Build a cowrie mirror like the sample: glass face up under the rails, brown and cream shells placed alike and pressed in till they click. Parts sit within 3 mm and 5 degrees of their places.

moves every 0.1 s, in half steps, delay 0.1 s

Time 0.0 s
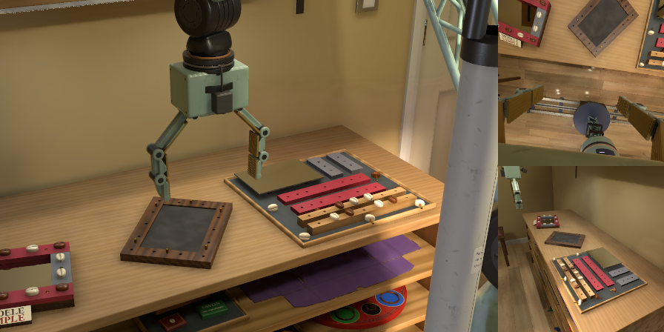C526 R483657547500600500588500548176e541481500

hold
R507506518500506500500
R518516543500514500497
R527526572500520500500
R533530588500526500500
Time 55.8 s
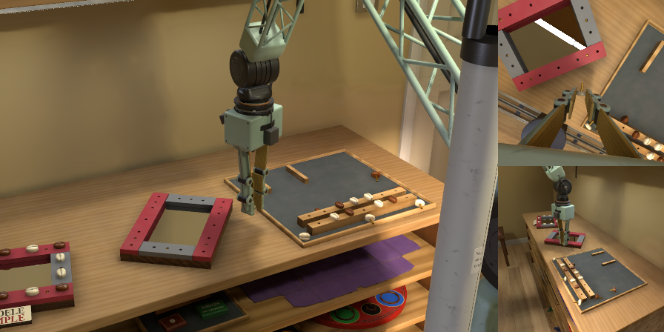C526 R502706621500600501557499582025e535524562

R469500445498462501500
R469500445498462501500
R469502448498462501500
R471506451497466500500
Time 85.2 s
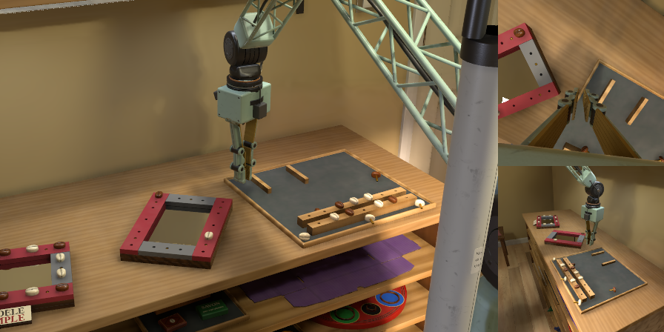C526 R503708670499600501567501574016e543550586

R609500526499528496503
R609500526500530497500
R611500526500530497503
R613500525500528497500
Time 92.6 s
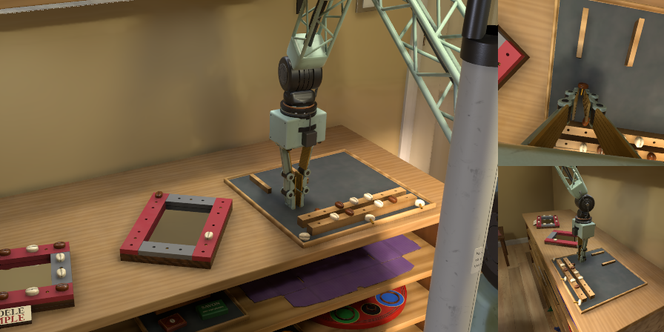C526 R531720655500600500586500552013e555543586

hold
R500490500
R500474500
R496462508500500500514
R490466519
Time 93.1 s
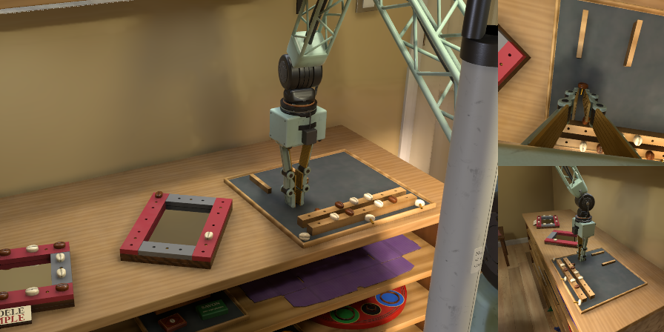C526 R531716655500600500586500552013e555540584

R485476526500500500521
R485484526
R489492518
R495498510500500500500
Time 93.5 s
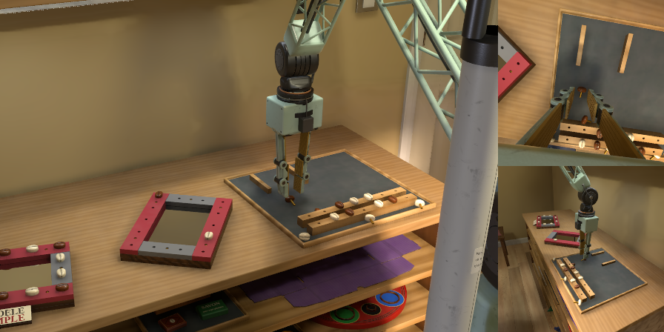C526 R528712660500600500586500552035e554541584

hold
hold
hold
hold
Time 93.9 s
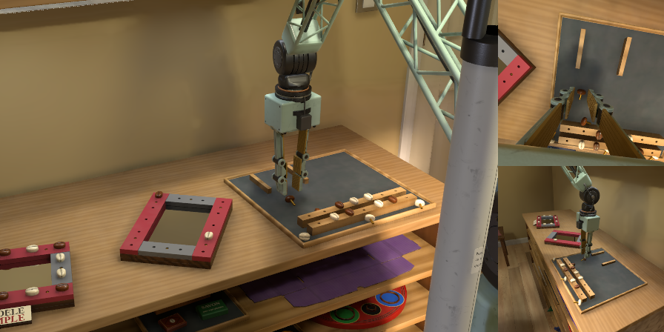C526 R528712661500600500586500552035e554541584

R501510502500506500500
R501518502500512500500
R501524502500510500500
R501524502500506500500
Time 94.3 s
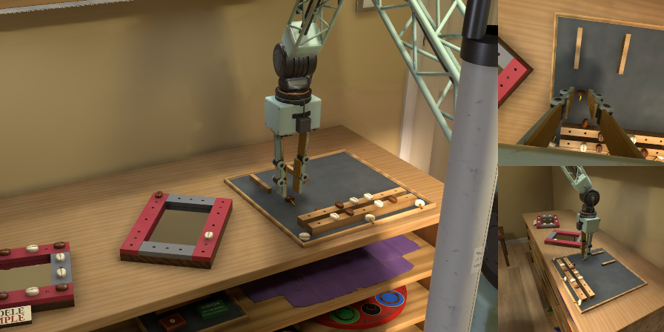C526 R528715661500600500588500547035e554543586

R500524503
R498522501
R500512500
hold
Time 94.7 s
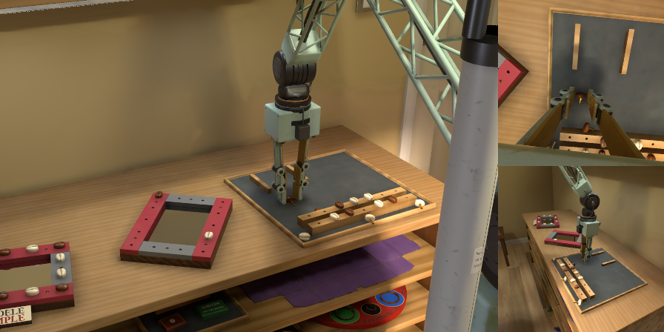C526 R528719661500600500589500546035e553546587

hold
R500498500500500500487
hold
R500500500
hold
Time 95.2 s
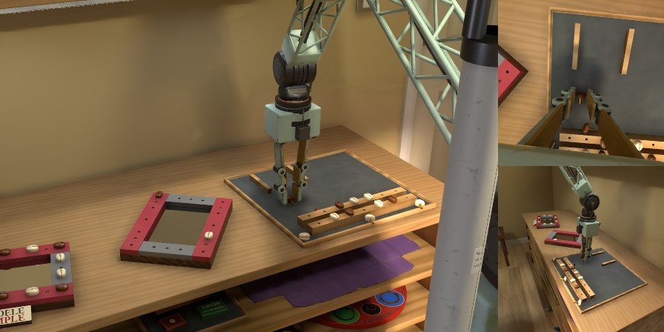C526 R528719661500600500589500546025e554546587

hold
R500500500500500500496
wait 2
R500480500
R497460500
R489444496500496500500
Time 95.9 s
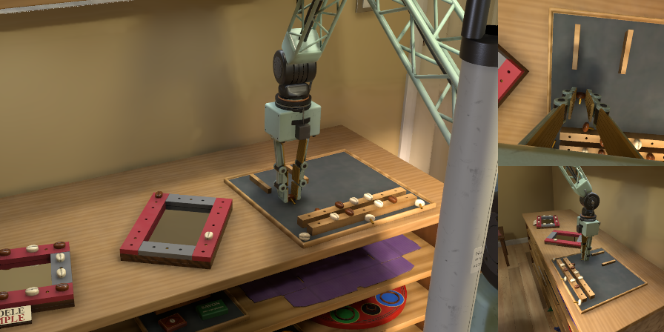C526 R528715661500600500589500546025e554543586

R475446492500492500500
R445460481499486498500
R414478473499478498500
R395496469499474498500
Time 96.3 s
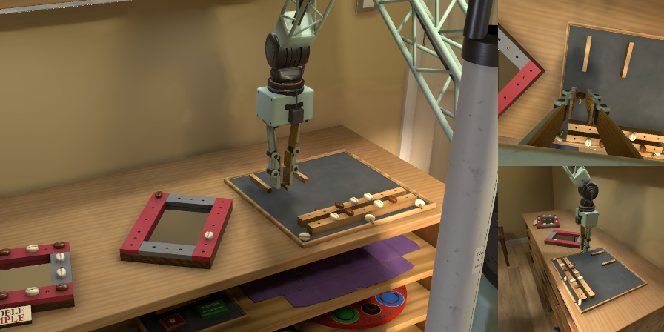C526 R517706658500600500584500555025e548538580

R392500468500472500500
R393500467500472503500
R395500469500472503500
R395500469500472503500
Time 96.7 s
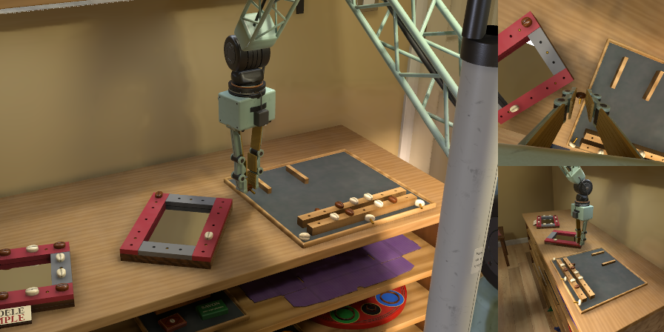C526 R495706651501600500571499570025e534540575

R395500469500472503500
R395502466500474503500
R393500467500474503500
R393500467500472503500
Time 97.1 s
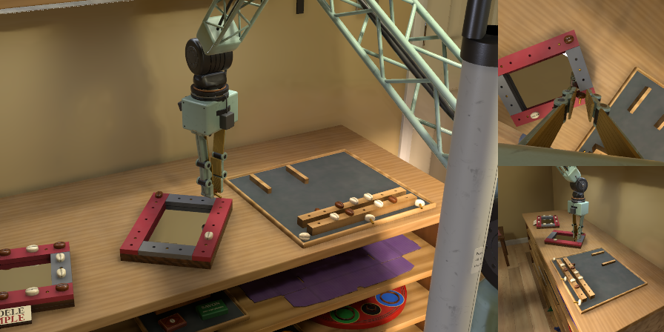C526 R473706643501600500556499583025e521543570

R395500469500472503500
R395500469500472503500
R393502467500474503500
R395500469500474503500
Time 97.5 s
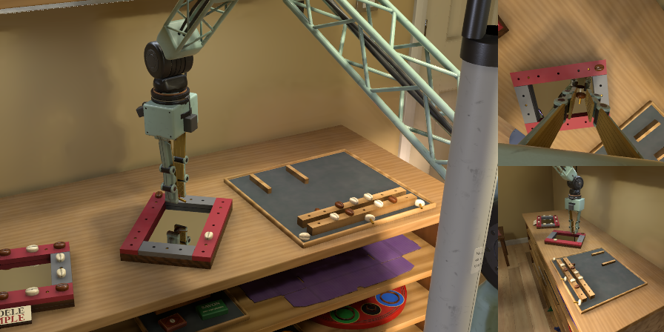C526 R450706636501600500538500593025e509549564

R395500469501472504500
R400504469501474504500
R409510473500476503500
R438518482500484503500
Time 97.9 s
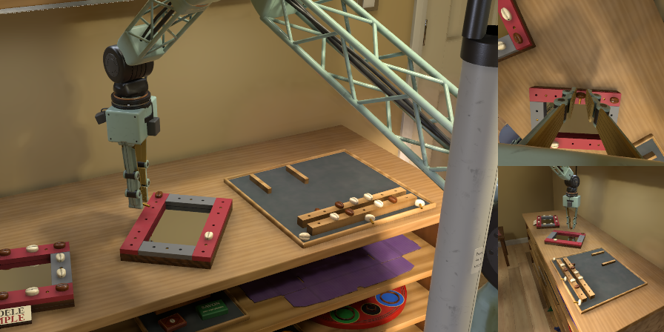C526 R430707629501600500519500598025e497556559

R468524490500492503500
R490520498
R500514500
R503508500
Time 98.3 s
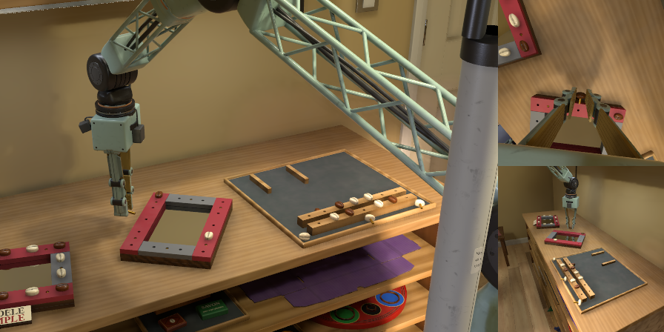C526 R425711628500600500515500599025e494560559

R500504500
R500502500
hold
hold
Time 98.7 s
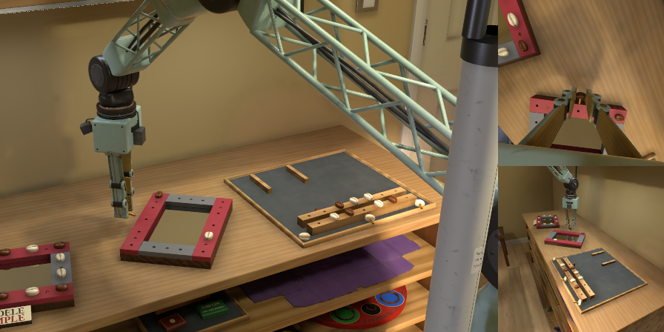C526 R425712628500600500516500599025e494560559

hold
R502520499
R504540499
R504546499
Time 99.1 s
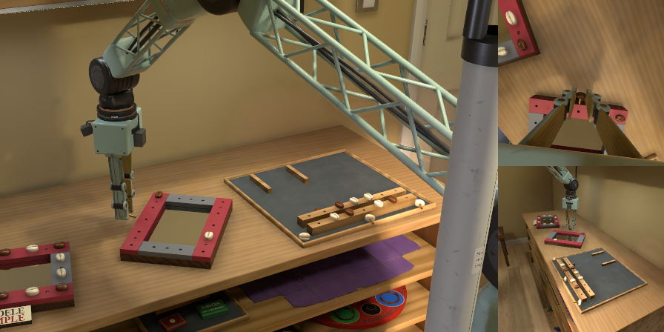C526 R426716628500600500516500599025e494563560

R503526500
R506498500
R510480499
R512472498
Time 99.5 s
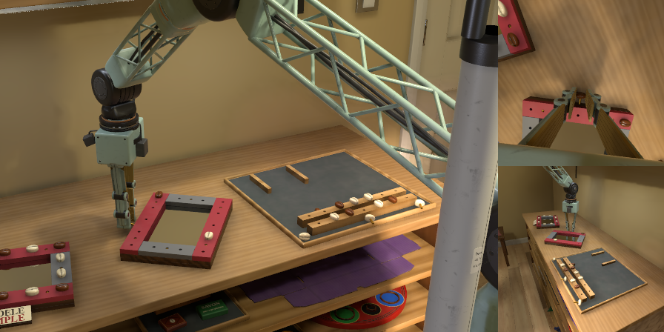C526 R427717628499600500516500599025e494562560

R513476497
R514482498
R514484498
R516490497
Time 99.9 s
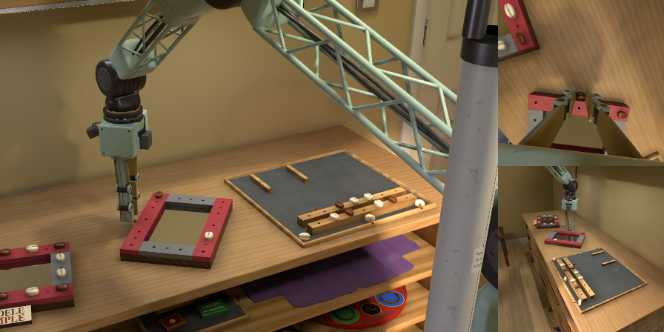C526 R429713627499600500516500599025e496558559

R516488497
R508476501
R501464502
R506464498
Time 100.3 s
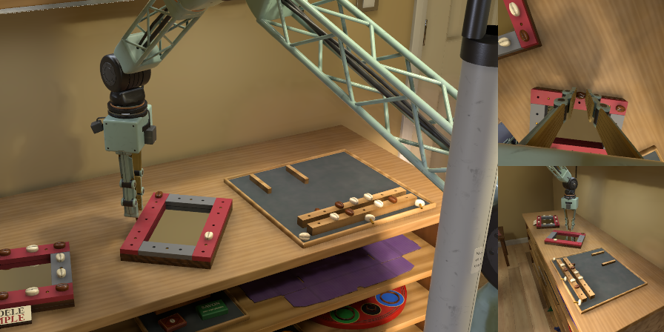C526 R431708627499600500516500599025e498554559

R516470497
R525482495
R527494495
R516506497
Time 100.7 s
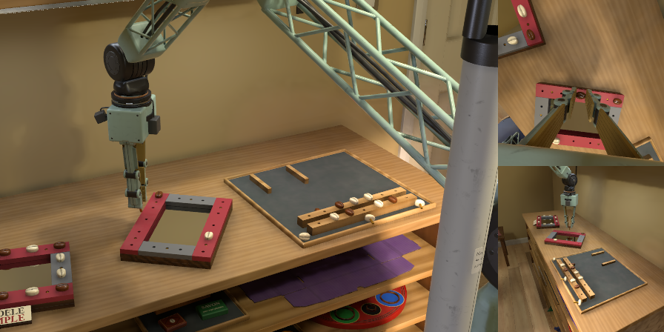C526 R436704627499600500516500599024e501549558

R504506499
R500506500500500497500
R500506500
hold
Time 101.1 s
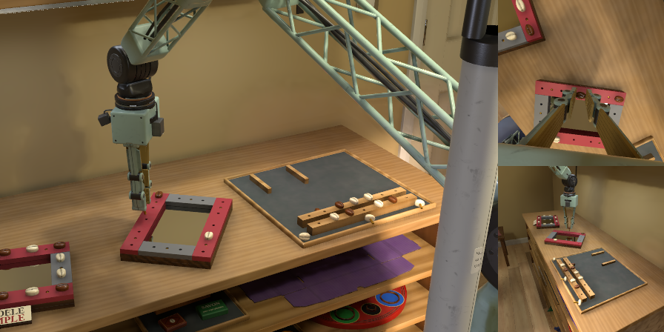C526 R437705626500600500516500599024e501549558

hold
hold
R503502500488500502500
R506506500480500504500
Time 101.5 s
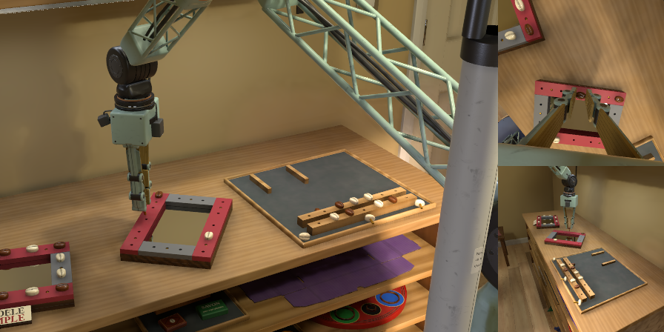C526 R437705626500600498516502599024e501550559

R505512503483500504500
R503514500
R500514500
R500516500
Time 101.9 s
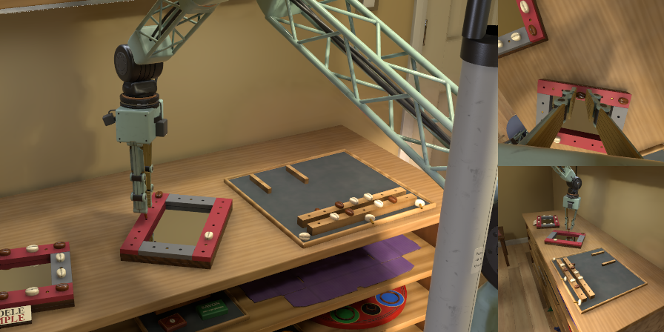C526 R437708627498600490516510598024e502555563

R503516500
R507516499
R506516498
R504518499
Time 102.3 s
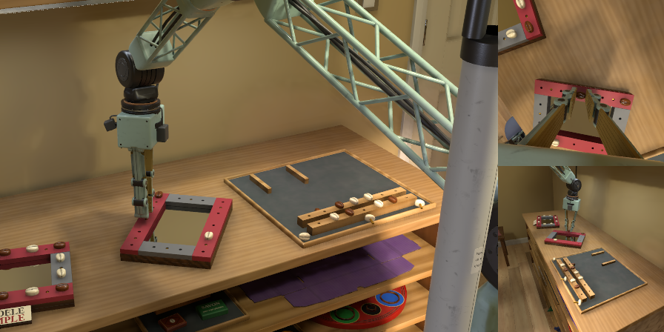C526 R438711626498600491515509598025e502556564

R501514502
R500508500
R500502500
hold
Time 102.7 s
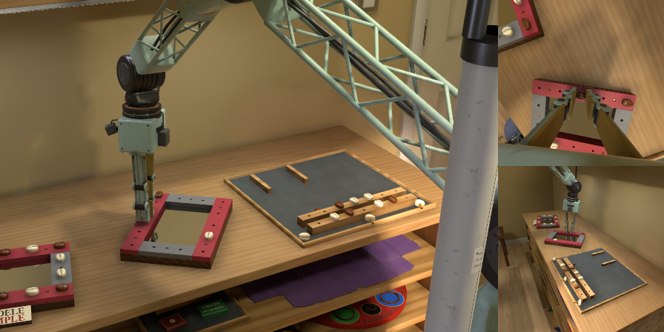C526 R438713626498600491516509598024e502557564

hold
R500502500500500500510
R500502500500500500508
hold
hold
